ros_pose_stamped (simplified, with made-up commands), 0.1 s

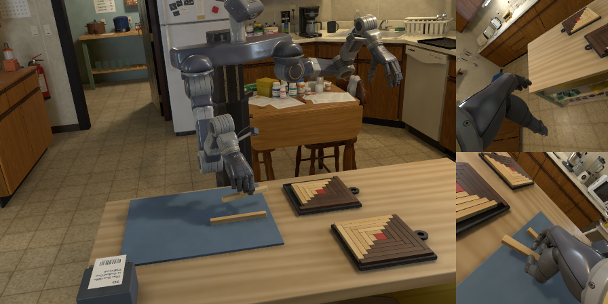R 529 -245 53, 0 4 -100, 100 -5 0, 4, tips 18 33 106, 18 60 108, 7 44 66, -10 41 59, -21 41 53. L 393 432 284, 0 0 -100, -100 0 0, 96, tips 15 12 123, 21 -106 124, 4 -106 125, -13 -107 122, -28 -104 102. Base. Camera 1614 -761 696, -85 36 -38, 42 90 -8
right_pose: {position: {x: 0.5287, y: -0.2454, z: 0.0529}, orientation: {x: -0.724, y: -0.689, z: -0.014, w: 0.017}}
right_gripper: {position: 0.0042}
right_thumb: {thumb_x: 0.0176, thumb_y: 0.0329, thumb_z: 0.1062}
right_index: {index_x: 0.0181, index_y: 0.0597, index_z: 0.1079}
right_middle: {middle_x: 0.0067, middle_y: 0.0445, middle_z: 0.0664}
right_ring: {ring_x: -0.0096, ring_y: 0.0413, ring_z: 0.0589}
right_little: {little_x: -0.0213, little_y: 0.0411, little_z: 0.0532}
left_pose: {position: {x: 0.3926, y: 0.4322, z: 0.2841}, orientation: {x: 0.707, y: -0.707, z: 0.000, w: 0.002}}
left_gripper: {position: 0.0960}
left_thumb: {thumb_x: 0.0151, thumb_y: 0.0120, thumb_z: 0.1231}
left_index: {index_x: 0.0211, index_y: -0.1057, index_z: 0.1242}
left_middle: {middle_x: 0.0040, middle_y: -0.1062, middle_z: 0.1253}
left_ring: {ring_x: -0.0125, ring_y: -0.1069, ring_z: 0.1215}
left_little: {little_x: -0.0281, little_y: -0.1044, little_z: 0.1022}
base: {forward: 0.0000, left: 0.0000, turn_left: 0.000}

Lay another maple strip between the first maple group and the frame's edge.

right_pose: {position: {x: 0.5344, y: -0.2219, z: 0.0575}, orientation: {x: -0.642, y: -0.766, z: -0.013, w: 0.023}}
right_gripper: {position: 0.0003}
right_thumb: {thumb_x: 0.0176, thumb_y: 0.0359, thumb_z: 0.1050}
right_index: {index_x: 0.0182, index_y: 0.0563, index_z: 0.1063}
right_middle: {middle_x: 0.0068, middle_y: 0.0445, middle_z: 0.0663}
right_ring: {ring_x: -0.0097, ring_y: 0.0414, ring_z: 0.0588}
right_little: {little_x: -0.0210, little_y: 0.0411, little_z: 0.0531}
left_pose: {position: {x: 0.3926, y: 0.4322, z: 0.2840}, orientation: {x: 0.707, y: -0.707, z: 0.000, w: 0.002}}
base: {forward: 0.0000, left: 0.0001, turn_left: 0.000}
